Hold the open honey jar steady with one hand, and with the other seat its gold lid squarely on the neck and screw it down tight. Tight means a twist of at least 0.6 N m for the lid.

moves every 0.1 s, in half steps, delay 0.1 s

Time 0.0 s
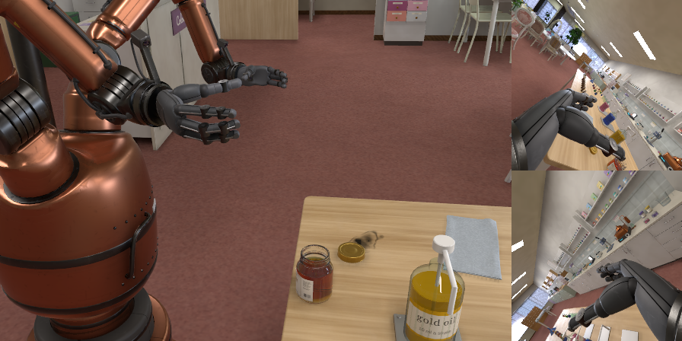C526 R491553405599484494496513401081t513490603i518589604m503590605r489590602e394507435 L503591557513490401401496487080t513510603i518411604m503411605r489410602e439530603

hold
R500508503499498502500 L502502494504500501500
R501520506498496503500 L509506484509500501500
R505540511497492505500 L519512467518500503500
R509560519496486509500 L528520449529500503500
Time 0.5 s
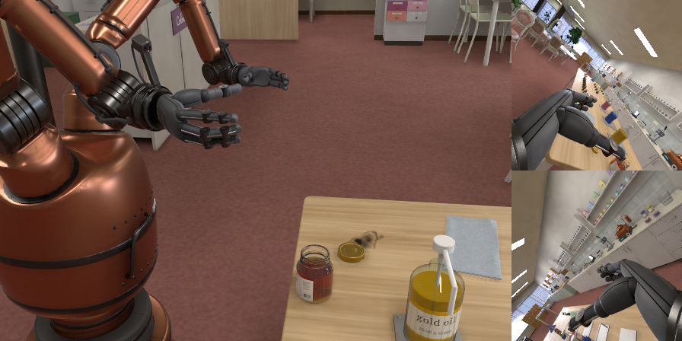C526 R491555405599485495497512401081t513490603i518589604m503590605r489590602e395507434 L504591556513493401401496487080t513510603i518411604m503411605r489410602e440529602

R512582525492482514500 L538528432541500504500
R514600529490478518500 L546534417550500506500
R516612533490476518500 L550538408554500506500
R516616536490474518500 L552540402556498507500
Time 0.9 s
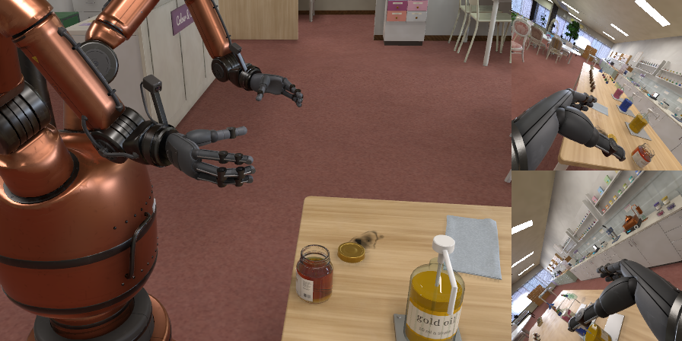C526 R494576412599497511511506401081t513490603i518589604m503590605r489590602e405513428 L513599539513527405401497486080t513510603i518411604m503411605r489410602e443526595

R516616536489474519500 L552542405556498507500
R516614536489474519500 L550544408556498507500
R518614537491474520500 L547550408555500509500
R518616537491474520500 L546554410552500510500
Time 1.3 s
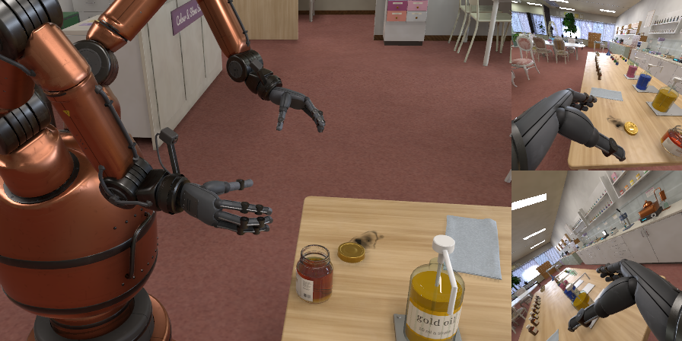C526 R498602421595513530530501405081t513490603i518589604m503590605r489590602e420527419 L525610519511563423401498484080t513510603i518411604m503410605r489410602e451524579

R519612535490474518500 L546558417549498507500
R522608535491476516500 L546560420547498506500
R526600533492482514500 L546562420547498506500
R531590532494486513500 L547562423548498504500
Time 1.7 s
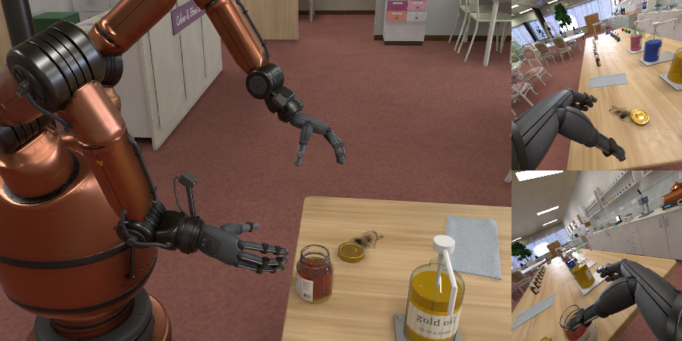C526 R502624428586525544545500411081t513490603i518589604m503590605r489590602e433544415 L533622503507584447401497483080t513510603i518411604m503410605r489410602e459527546

R533574530494488508500 L547560423547498503500
R530558526495492507500 L546560420545498505500
R523540516 L542556429541498504500
R516524511499498502500 L536548442535498502500e507616441
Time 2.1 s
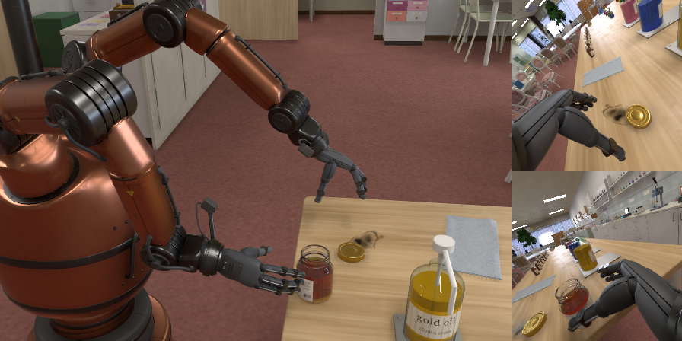C526 R509643435580534550553500415081t513490603i518589604m503590605r489590602e442557417 L543638484501598482402498482080t513510603i518411604m503410605r489410602e457546511

R509512509 L525538457526500501500e515598471
L518526474517500500500e510576485
R500500500 L509514484510500500500e506546495
Le504518498
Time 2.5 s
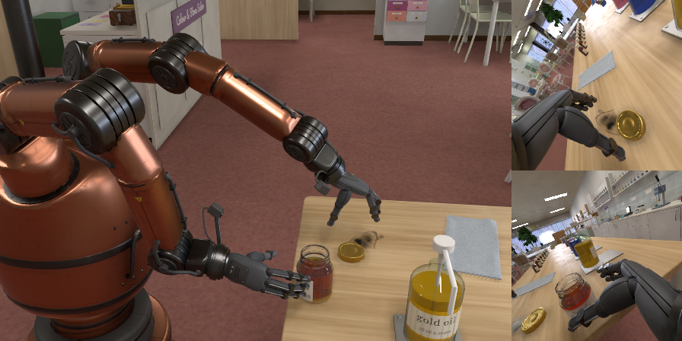C526 R511645436579534550554500416081t513490603i518589604m503590605r489590602e444561418 L548645476500600499402500482080t513510603i518411604m503410605r489410602e459567503

hold
hold
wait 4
R499498502
L499498502
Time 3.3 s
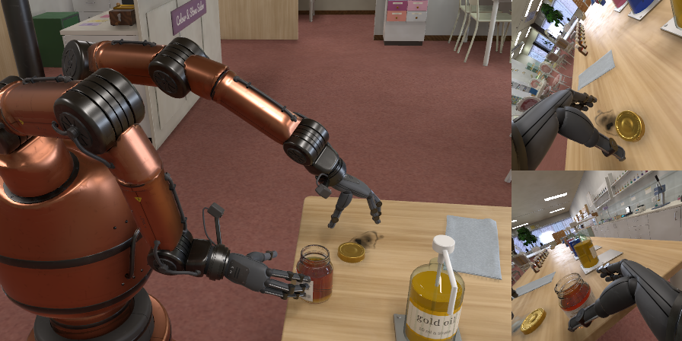C526 R511645436579534550554500416081t513490603i518589604m503590605r489590602e444561418 L548645475500600500402500482080t513510603i518411604m503410605r489410602e459569502

hold
hold
L500500500t500499500i500501500m500501500r500501500
R505504503 L501506498t500496501i500505501m500505500r500505500
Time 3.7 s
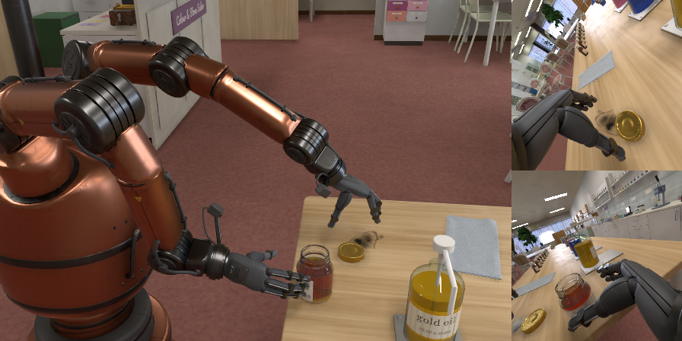C526 R511645436579534550554500416081t513490603i518589604m503590605r489590602e444561418 L548645475500600500402500482080t513510603i518411604m503411605r489410602e459569502

R513512506 L498514496500504500500t500495501i500506501r500505500
R523522509500504500500 L499526492500506500500t500496501m500505500r500505500
R529528511 L498538489500508500500t500491502i500504501m500501501r500502500
R531526515500504500500 L498544489500510500500t500499500i500499500m500501500
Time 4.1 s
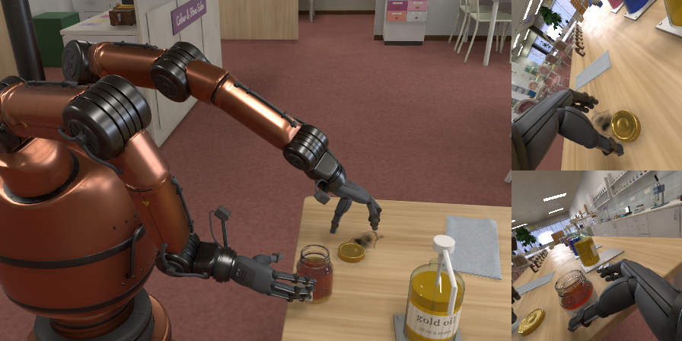C526 R514648437580534549553500415081t513490603i518589604m503590605r489590602e445564419 L548648474500600500401500484077t513506604i518417605m503416605r490415602e459571502

R531522515 L497540490500508500500i500499500m500501500
R530516516 L497536493500504500500
R527512517 L498530496500502500500
R525510517 L500526500
